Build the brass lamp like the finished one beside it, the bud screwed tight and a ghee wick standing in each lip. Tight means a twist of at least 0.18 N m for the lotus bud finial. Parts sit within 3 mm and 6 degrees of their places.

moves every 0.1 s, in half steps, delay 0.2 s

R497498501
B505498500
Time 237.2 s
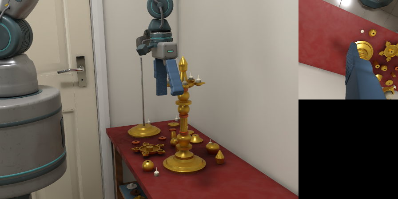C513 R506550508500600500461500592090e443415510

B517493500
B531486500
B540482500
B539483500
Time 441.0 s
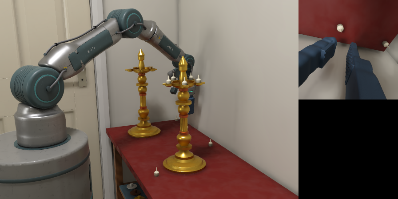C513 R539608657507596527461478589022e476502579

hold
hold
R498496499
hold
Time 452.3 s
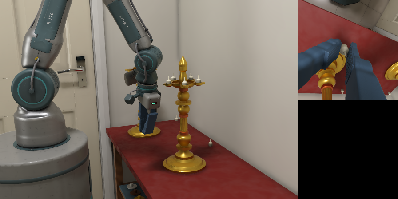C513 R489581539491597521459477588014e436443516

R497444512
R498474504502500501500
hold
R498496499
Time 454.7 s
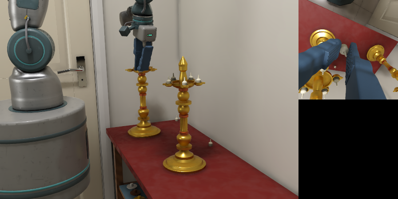C513 R488534542490597521459477588014e424410515

R496460500e505456503
R497468501e510458503
R497480501e510472503
hold
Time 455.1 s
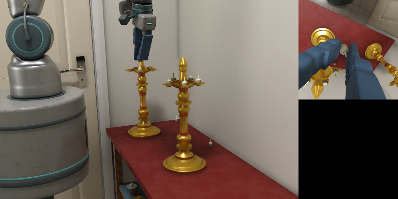C513 R488526542490597521459477588014e425401515

hold
hold
hold
hold
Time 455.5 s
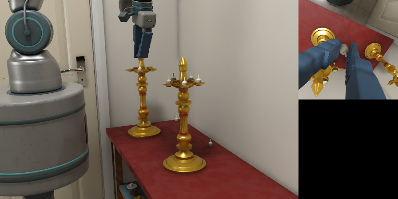C513 R488525543490597521459477588014e425400515

hold
B501506500
B502516500
R496498503 B503530500
R495498506498500499500 B504542500
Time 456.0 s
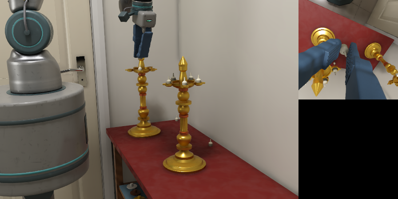C513 R488525543490597521459477588014e425400518

B506553500
B507560500
B507566500
B507568500
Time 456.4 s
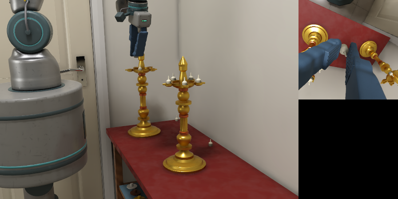C513 R483525561490597520459477588014e419400537

B507568500
B507565500
B507560500
B506551500
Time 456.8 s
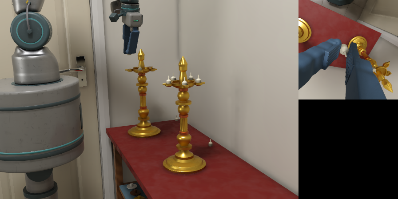C513 R475525587490597520459478588014e411400563

B505541500
B503529500
B502515500
hold
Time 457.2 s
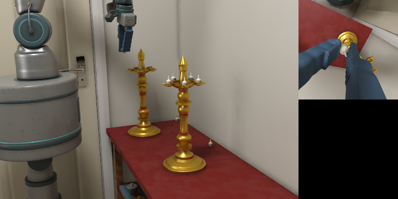C513 R469525607490598520459478588014e406400580

hold
hold
hold
hold
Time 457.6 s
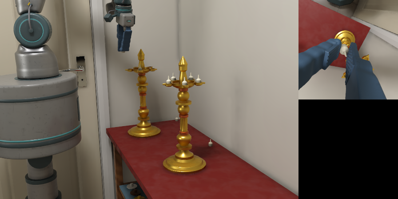C513 R469525608490597520459478588014e406400581

hold
hold
R498484508500504500500
R502476523502508501500
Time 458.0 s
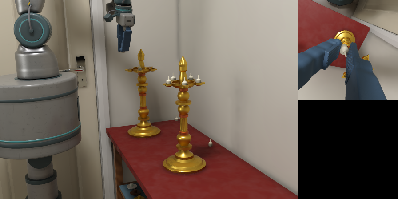C513 R469525608490597520459478588014e406400581

R505496558502516501500
R509530591501524503500
R513558611501528503500
R513568611500528500500
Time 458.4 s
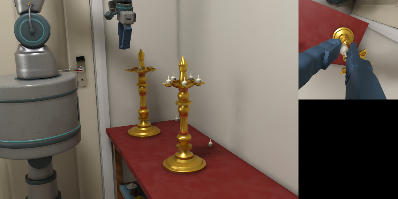C513 R470525618492597522468477592014e408400583

R509572600501526498500
R506568588500524496500
R505554563502518496500
R503536539502514496500
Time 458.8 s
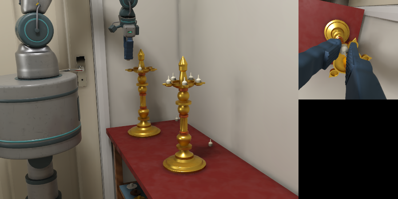C513 R473540639496598522486478597014e422405595

R501516516
hold
hold
R499498497
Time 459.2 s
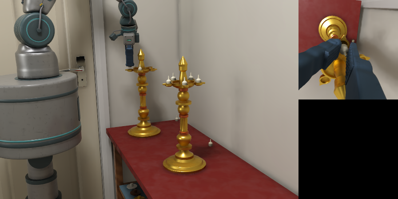C513 R473545645498598522491478597014e425407599

hold
R500502500
R501510503
R501514503
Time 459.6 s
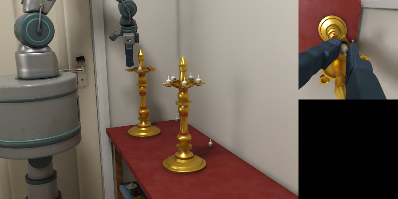C513 R473545644498597522491477597014e426407599

R500514500
R498508499500500500506
hold
hold
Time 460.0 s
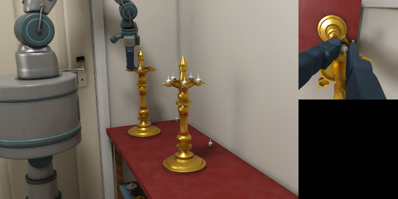C513 R474548645498597522491478597014e428408601

hold
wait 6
R498478499500500500503
R498458499500500500503
R496448494500498500503
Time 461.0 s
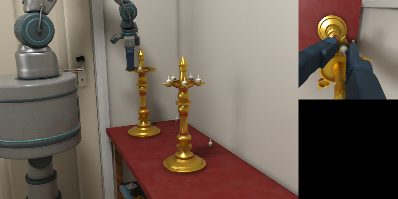C513 R474548645498597522491478597020e428408601

R497452483501496503500
R504458451500492504500
R516466421499490506500
R538488398499490506500
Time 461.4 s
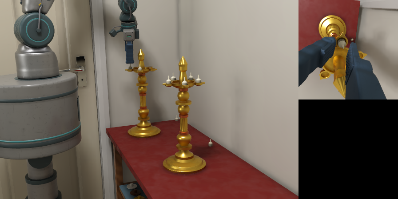C513 R474538643497597523490477597023e421405595

R560512396499490506500
R580542412498490504500
R590562433497490501500
R597578451498492499500
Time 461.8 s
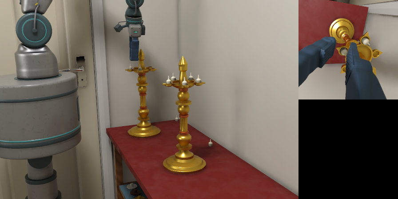C513 R483537624491597522484477596023e429407589

R598584463500494496500
R597590474499494493500
R595592479499494493500
R595594484500496491500
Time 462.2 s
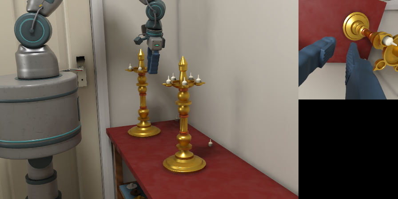C513 R502553615490597522478477595023e452419589

R594596486503496490500
R592598485503496490500
R590598484501494489500
R590598484502494487500
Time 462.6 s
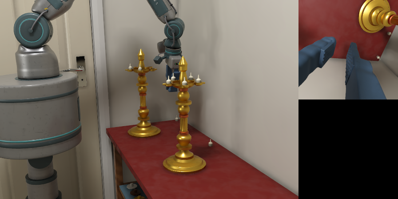C513 R522572611494597522474477594023e470437588

R589598481502494487500
R587600476504494487500
R584600470504494487500
R576594463504492487500
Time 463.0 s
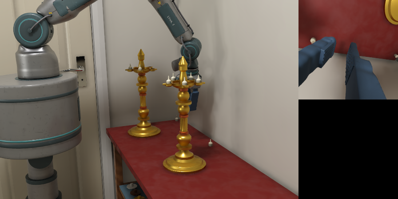C513 R540591608498597523468477592023e483458586

R566584461504492487500
R547562467503492488500
R527542477502494492500
R510518489
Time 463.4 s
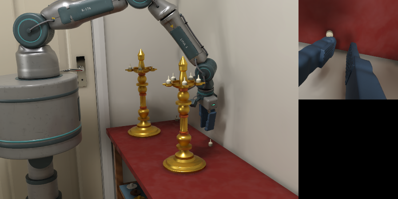C513 R555609600504596527461476589023e490477580

R501506498
R497498501499500497500
hold
hold
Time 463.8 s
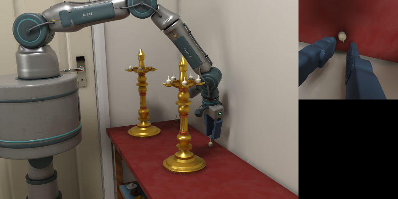C513 R558613598506596528459477588023e491480579

R502520505
R503542508
R500552509
R500540504501500498489
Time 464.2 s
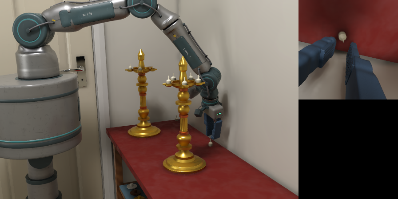C513 R558616599506596527459477588023e492484579

R497520501
R499504497
R498500499
hold
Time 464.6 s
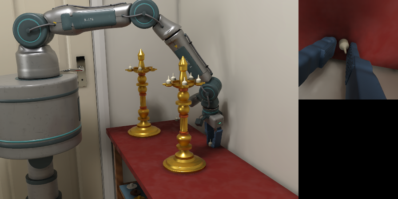C513 R558623599506596528458477588017e492489579

hold
R497498501500500500496
hold
hold
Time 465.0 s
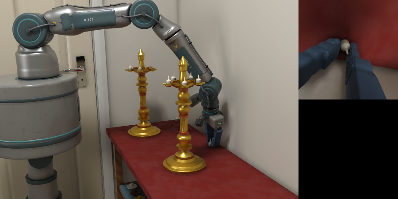C513 R559623599506596528458477588015e492489579

R495486502
R489470508
R479446521
R466430534499498502500
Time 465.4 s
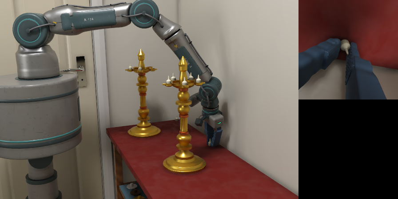C513 R558621599506596528459477588015e492487580

R458410546
R451398550
R453390551
R455388547501500503500
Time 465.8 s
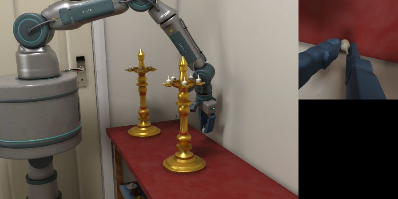C513 R550605608506596527458478588015e487468585

R457384543
R458384542
R456384541
R453386542500500500500
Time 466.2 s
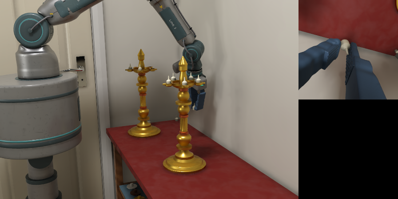C513 R542582616506596528458477588015e477448590

R449388542
R443392544
R433400545500500500500
R425408550
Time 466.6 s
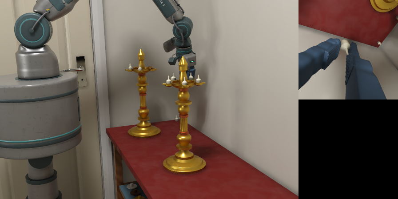C513 R532560625507596527458478588015e463430593

R412424553
R404442556
R402466555
R411486550
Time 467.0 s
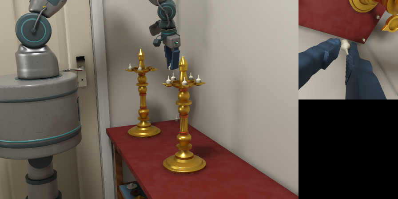C513 R515545635507596527458478588015e446417596

R433502537
R459508520
R480504508
R493500501
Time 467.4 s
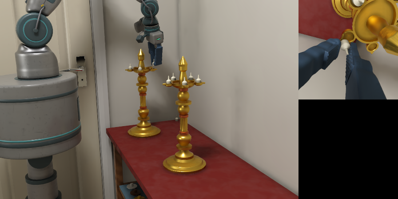C513 R501544643507596527458478588015e438413599

hold
hold
R498504499
R497512501
R497514501
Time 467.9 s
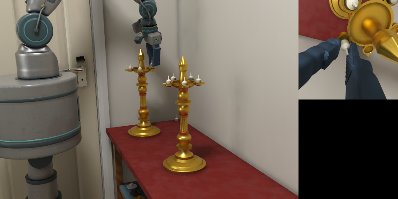C513 R500545643506596528458477588015e438413599

R497510501500500500510
R498504499500500500506
hold
hold
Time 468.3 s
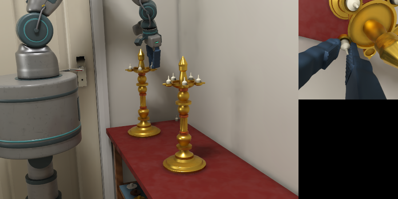C513 R500547643506596527458478588016e440414600

hold
hold
R497482501
R496462503
R496452503500496500500
